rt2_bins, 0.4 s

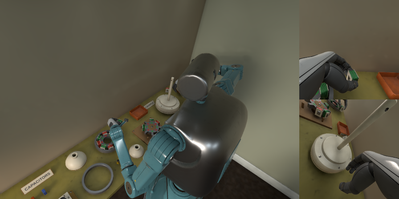R 415 -462 886, -3 -15 -99, 71 69 -13, 40, tips 15 19 124, 21 74 126, 4 74 126. L 518 93 842, 18 -74 -64, -97 -24 0, 25, tips 16 -26 124, 21 -66 125, 4 -66 125. Base. Camera -104 570 1733, 47 -59 -65, -74 -67 8

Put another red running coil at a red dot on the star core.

0 195 114 117 112 122 135 148 128 128 128 128 128 128 128 128 128 128 128 128 128 128 128 226 128 128 128 128 128 128 128 128 128 128 128 128
